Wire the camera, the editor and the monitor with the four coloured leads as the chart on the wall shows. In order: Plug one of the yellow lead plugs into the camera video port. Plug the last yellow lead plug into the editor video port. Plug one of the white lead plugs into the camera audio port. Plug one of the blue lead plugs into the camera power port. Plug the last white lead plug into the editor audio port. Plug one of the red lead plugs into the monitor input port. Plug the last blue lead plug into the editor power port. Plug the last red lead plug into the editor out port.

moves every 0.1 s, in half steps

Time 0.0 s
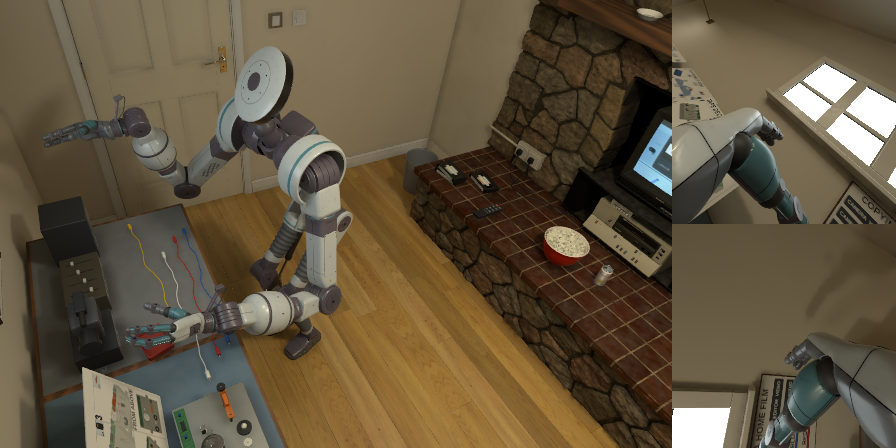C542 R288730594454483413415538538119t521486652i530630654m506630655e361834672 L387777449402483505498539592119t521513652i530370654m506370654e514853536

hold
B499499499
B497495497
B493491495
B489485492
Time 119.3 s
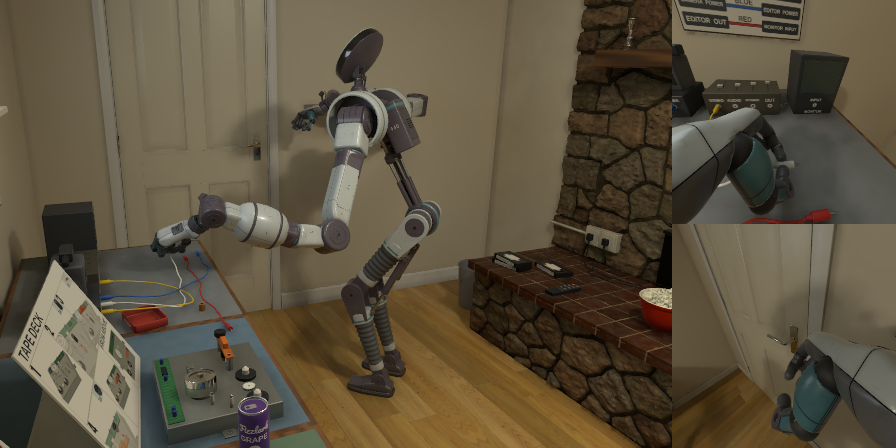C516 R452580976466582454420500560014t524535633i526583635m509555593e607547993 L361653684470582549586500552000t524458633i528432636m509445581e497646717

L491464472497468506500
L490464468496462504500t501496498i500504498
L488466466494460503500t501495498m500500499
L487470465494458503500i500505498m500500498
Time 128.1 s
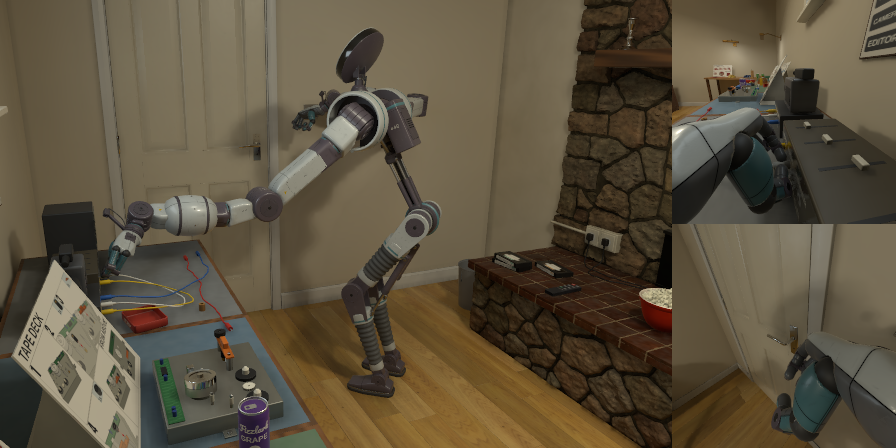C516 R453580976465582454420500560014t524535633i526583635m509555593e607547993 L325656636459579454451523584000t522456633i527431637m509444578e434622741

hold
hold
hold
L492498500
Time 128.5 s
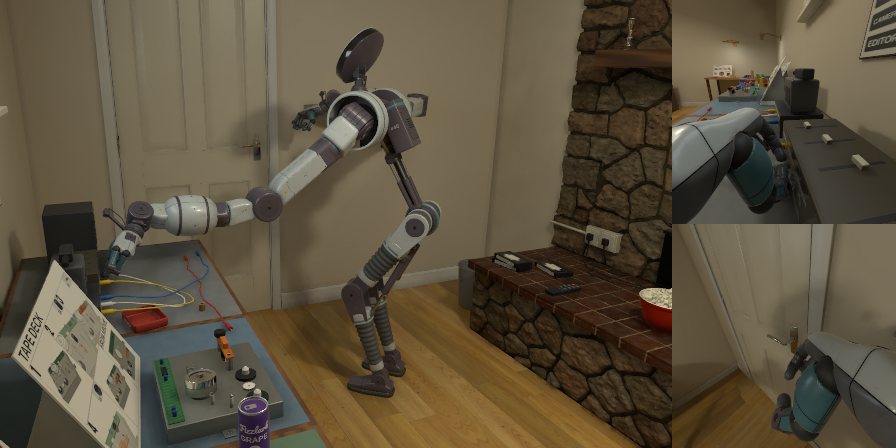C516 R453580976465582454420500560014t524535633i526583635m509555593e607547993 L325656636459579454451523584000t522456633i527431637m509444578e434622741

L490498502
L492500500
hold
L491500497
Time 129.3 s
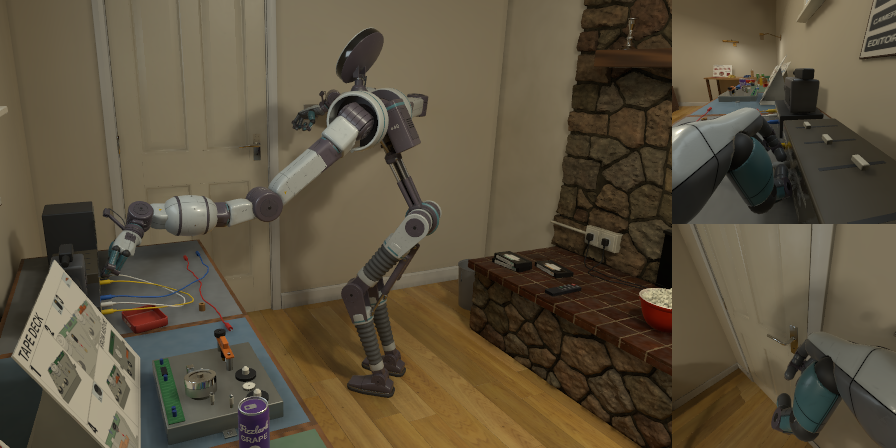C516 R453580976465582454420500560014t524535633i526583635m509555593e607547993 L325656636459579454451523584000t523456633i527431637m509444578e434622741

Lt505480489
L492500500
hold
L493500499
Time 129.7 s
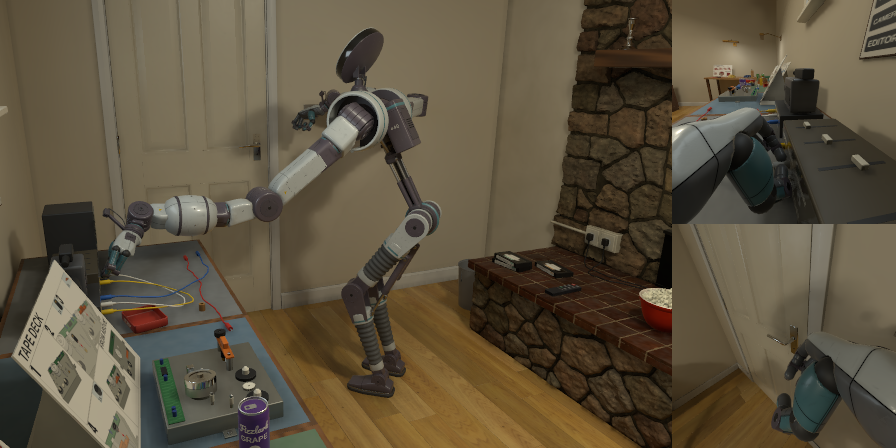C516 R453580976465582454420500560014t524535633i526583635m509555593e607547993 L325656636459579454450523584000t522456633i527431637m509444578e434622741

hold
hold
L496500499
L499500501t504485492i504517489
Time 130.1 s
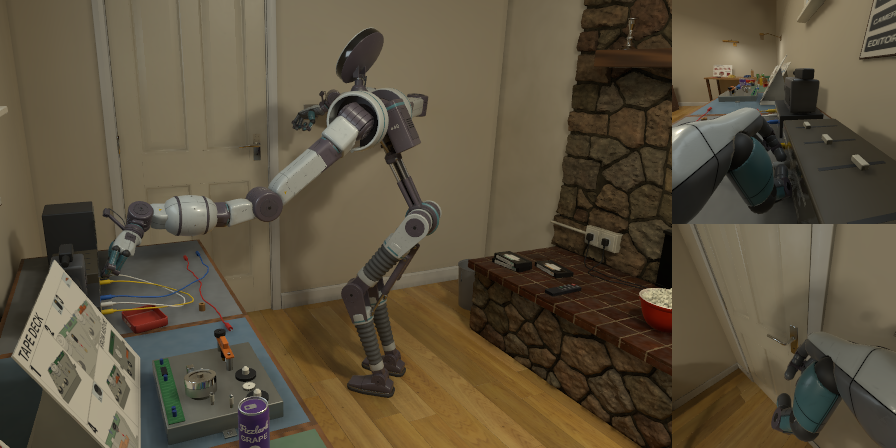C516 R453580976465582454420500560014t524535633i526583635m509555593e607547993 L325656636459579454451523584000t522456633i527431637m509444578e434623741

Lt501495498i501506497
L499500501t500501500i500499500
hold
Lt500501500i500499500
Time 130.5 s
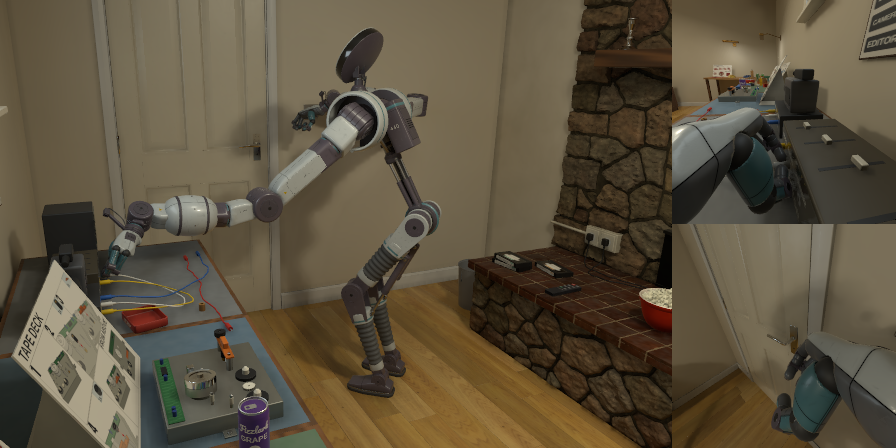C516 R452580977465582454420500560014t524535633i526583635m509555593e607547993 L325656636458579454451523584000t522457633i527429637m509444578e435623741

Lt500502500i500499500
Lt500504500i500497500
Lt501507500i499492499m500501504
Lt501505500i499491498m500501507
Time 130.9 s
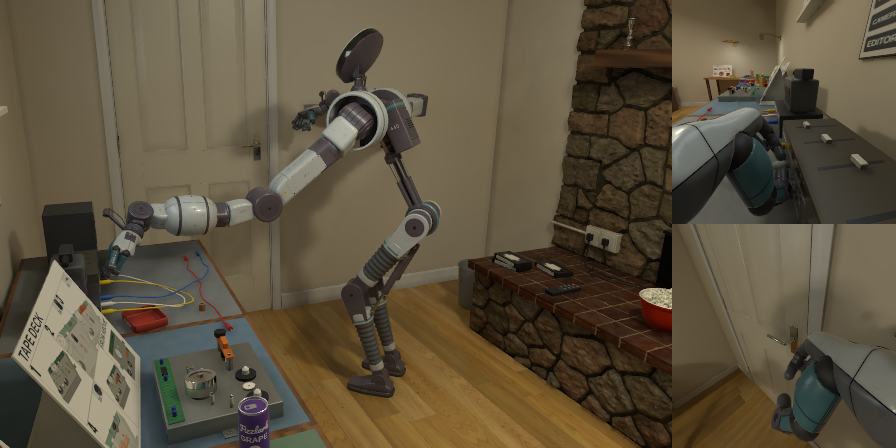C516 R452580976466582454420500560014t524535633i526583635m509555593e607547993 L325656636459579454451523584005t523460633i527425637m509444579e435623741

Lt501502500i499496498m500500507
Lt501499500i500500499m500500508
L509500503i500502500m500500507
L517502505t500498500m500501506
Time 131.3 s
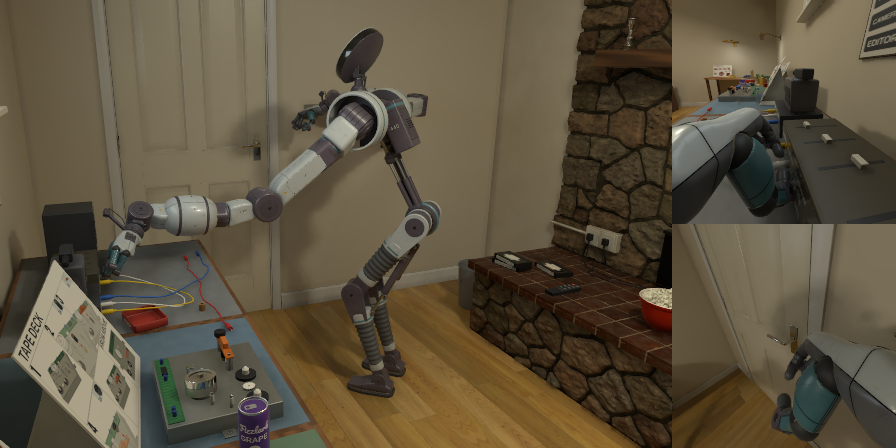C516 R452580976466582454420500560014t524535633i526583635m509555593e607547993 L326656636459579454451523584008t524462633i526422635m509445590e435623741

L521504507i500501500
L519502507
L511502503
hold
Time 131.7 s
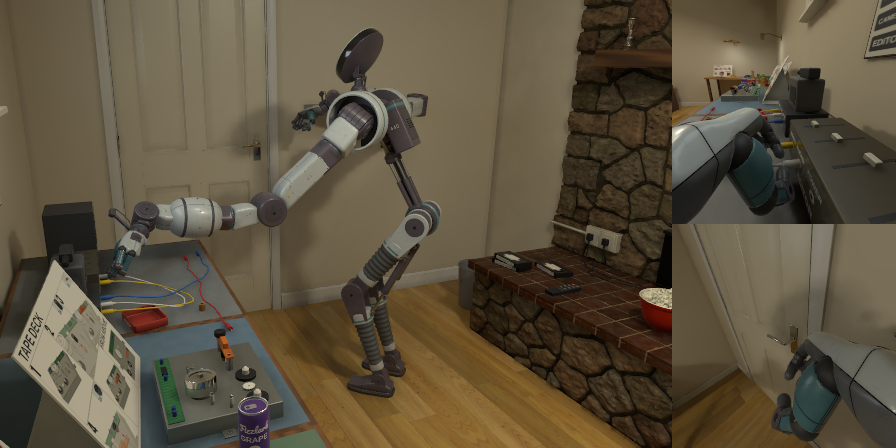C516 R452580976466582454420500560014t524535633i526583635m509555593e607547993 L329656637459579455451523584006t524461633i526422636m509446592e438628742

L500500500
Li500502500
Lt501496500i501505500
Li501505500
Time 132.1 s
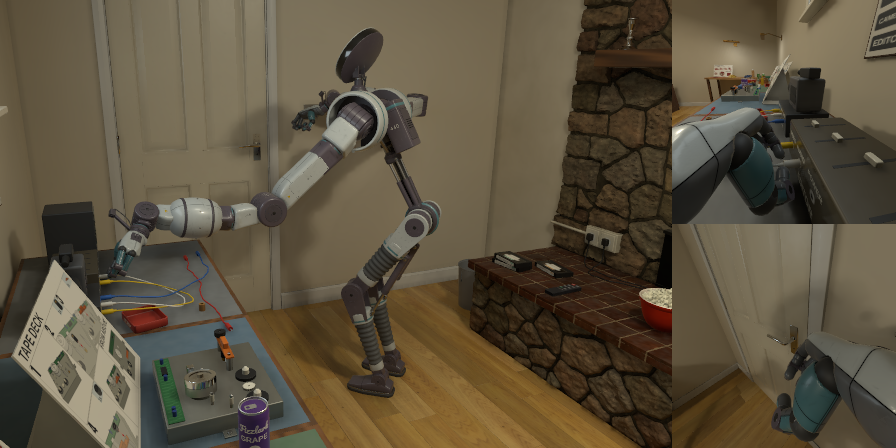C516 R452580976466582454420500560014t524535633i526583635m509555593e607547993 L329656637459579454451523584005t524460633i526424636m509446593e438628742

Lt500496500i500505500
Lt500497500i501505500
Lt500497500i501505500
Lt500502500i500502500
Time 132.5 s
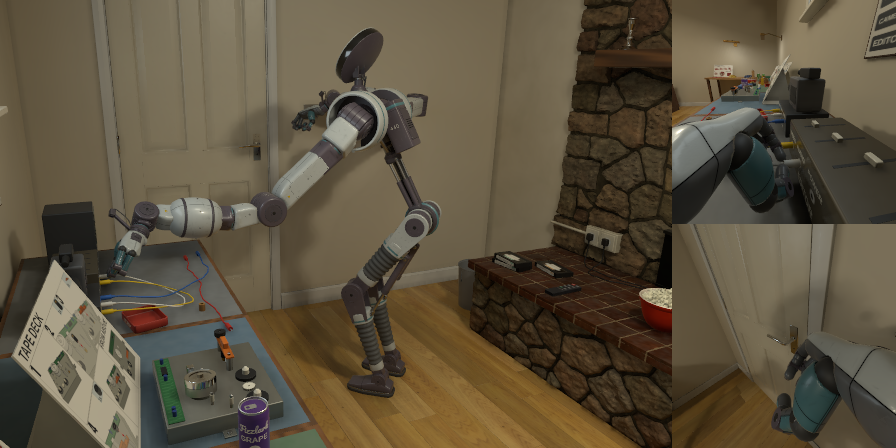C516 R452580976466582454420500560014t524535633i526583635m509555593e607547993 L329656637459579454451523584000t524457633i527430636m509446593e438628742

Lt500498498i500503498m500500499
Lm500500498
Lt501496499i501504498m500500497
Lt501495499
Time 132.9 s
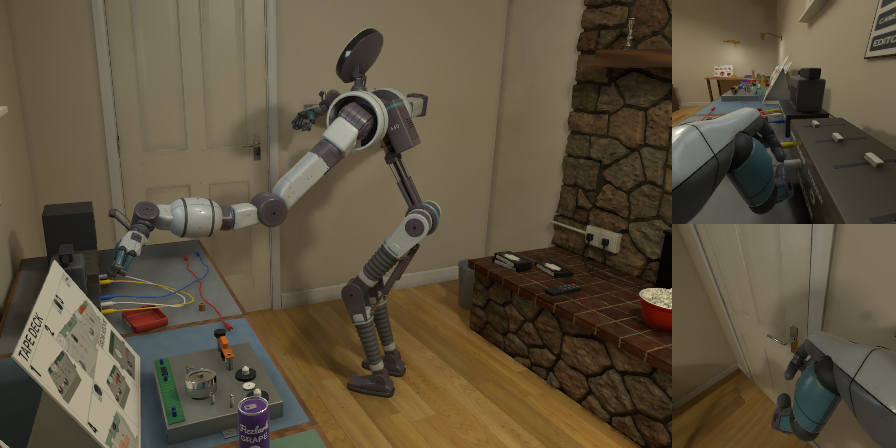C516 R452580976466582454420500560014t524535633i526583635m509555593e607547993 L329656637459579454451523584000t524457633i527431635m509445591e438628742

Li501505498m500500498
Lt501494498m500500498
Li501506497
L497502497
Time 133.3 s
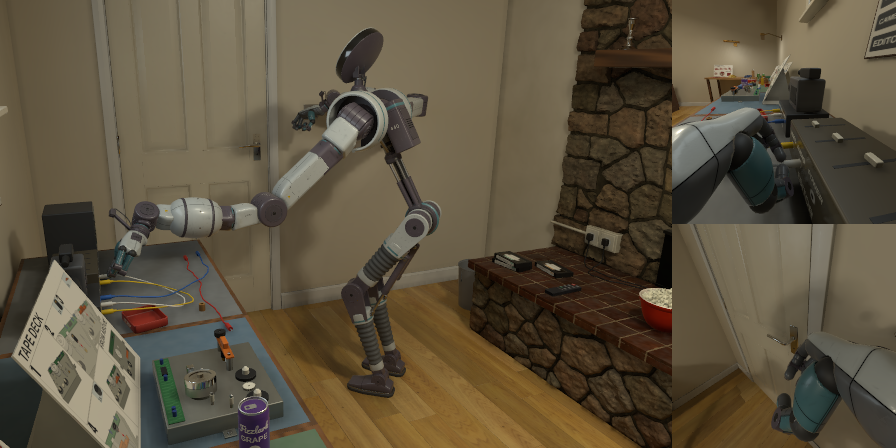C516 R452580976465582454420500560014t524535633i526583635m509555593e607547993 L329656637459579454451523584000t524456633i527431636m509445588e438628742

L496502493t501493497i501508496m500500499
L493500493
L489498495t502492496m500500498
L487498496t502491496i502509495
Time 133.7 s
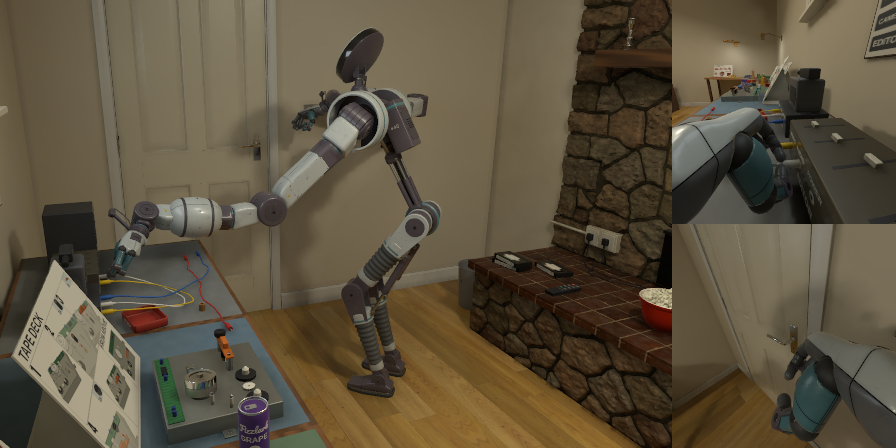C516 R453580977465582454420500560014t524535633i526583635m509555593e607547993 L329656637459579454451523584000t523456633i527431636m509445587e438627742

L487502499
L489504497
L489506495t504490496i502511494m500500499
L491506492
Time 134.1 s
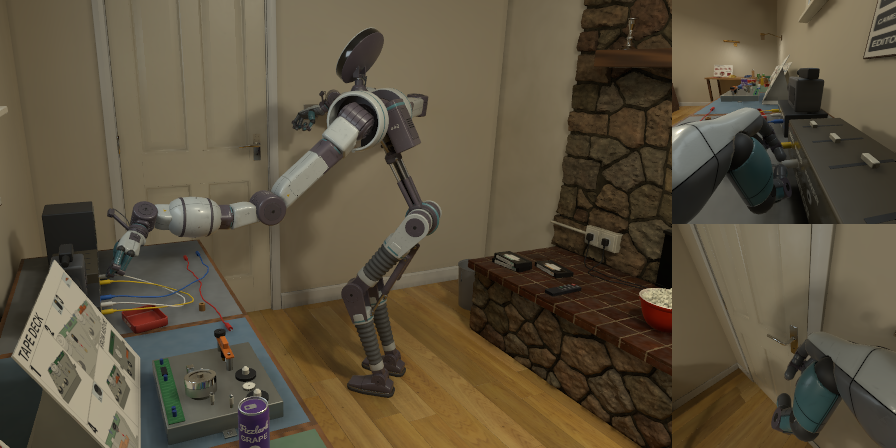C516 R453580977465582454420500560014t524535633i526583635m509555593e607547993 L328656637459579454450523584000t521456632i527430636m509445586e437626742

L491504489t505489496i502512494m500500498
L490500490
L487498493t506488495i503513493
L487498496
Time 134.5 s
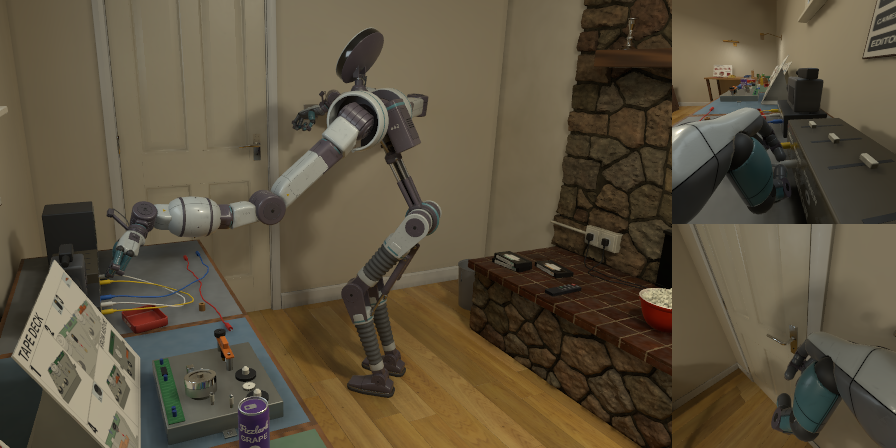C516 R453580977465582454420500560014t524535633i526583635m509555593e607547993 L328656637459579454451523584000t521456632i527430636m509445584e437626741

L487500499t506487495i503514492m500500499
L490502499
L493502496t505486494i499516490
L494502494
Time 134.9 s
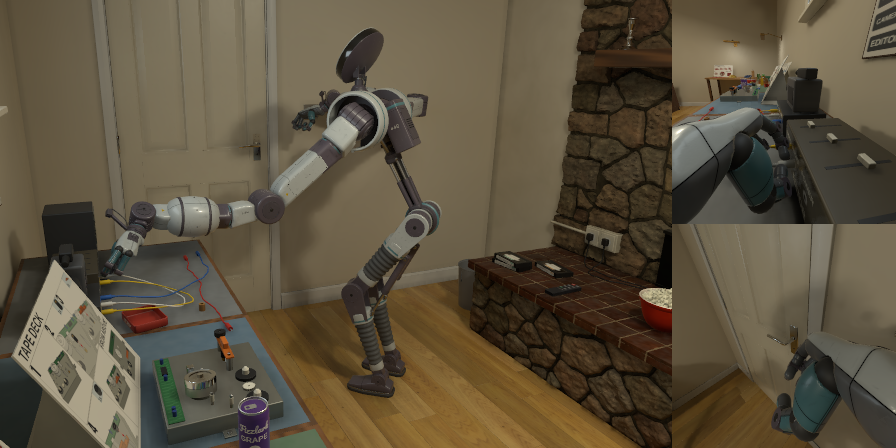C516 R453580976465582454420500560014t524535633i526583635m509555593e607547993 L327656636459579454450523584000t522456633i534431637m509445583e436625741

Lt506485493i497516489m500500499
L493502496
L494504497501500499500t507484492i499517488m500499499
hold
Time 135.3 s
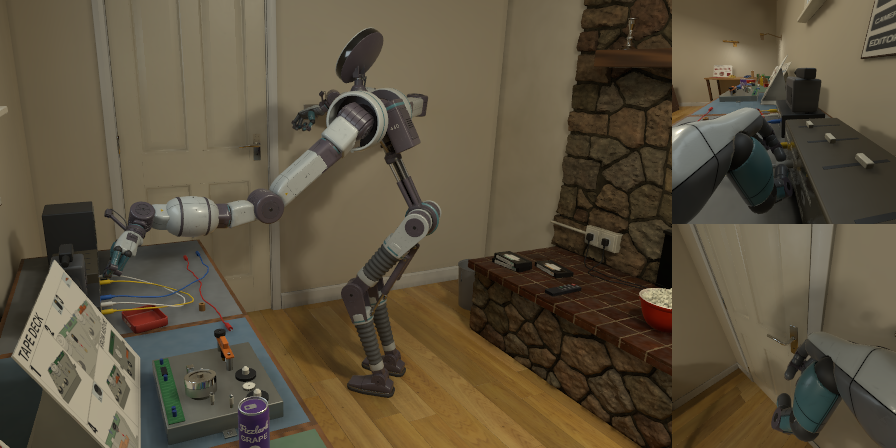C516 R452580977465582454420500560014t524535633i526583635m509555593e607547993 L327656636459579454451523584000t523456633i527430636m509445582e436624741

Lt506482491i504517489m500500499
hold
L500500500t506481491i504518488m500500499
L501500501
